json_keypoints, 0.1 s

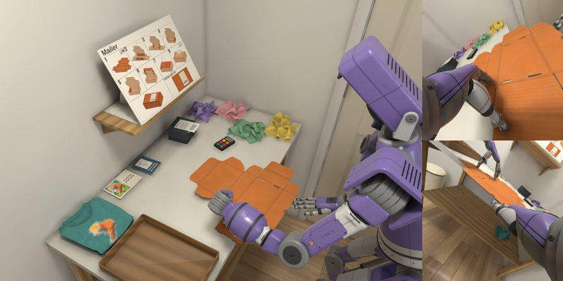R 215 -33 742, 18 3 -98, 97 16 18, 30, tips 55 104 74, 27 143 97, 5 153 102, -18 145 98. L 533 175 798, 3 -8 -100, -37 92 -8, 96, tips 15 13 123, 21 -106 124, 3 -106 126, -12 -107 122. Base. Camera 143 932 1875, 41 -65 -64, -85 -53 1
{"right": {"points": [193.4, -36.5, 860.5, 190.5, -37.1, 738.0, 238.6, -29.2, 746.8], "thumb": [55.3, 103.7, 74.2], "index": [26.7, 143.2, 97.2], "middle": [4.6, 153.2, 102.5], "ring": [-17.5, 144.9, 97.5]}, "left": {"points": [529.2, 184.8, 917.8, 510.9, 228.9, 793.4, 554.2, 121.8, 803.1], "thumb": [14.6, 12.9, 122.7], "index": [21.1, -105.7, 124.2], "middle": [3.5, -106.2, 125.6], "ring": [-12.5, -106.9, 121.5]}, "base": [0.0, 0.0, 0.000]}

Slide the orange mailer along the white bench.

{"right": {"points": [206.6, -50.6, 860.7, 203.2, -51.0, 738.2, 251.4, -41.4, 747.0], "thumb": [55.6, 103.8, 73.6], "index": [26.6, 142.7, 97.2], "middle": [4.6, 154.4, 100.3], "ring": [-17.4, 144.2, 98.1]}, "left": {"points": [529.2, 185.0, 916.6, 510.9, 228.8, 792.0, 554.3, 121.7, 802.0], "thumb": [15.7, 11.8, 122.7], "index": [21.1, -105.1, 124.6], "middle": [3.4, -106.0, 125.7]}, "base": [0.1, 0.0, 0.000]}
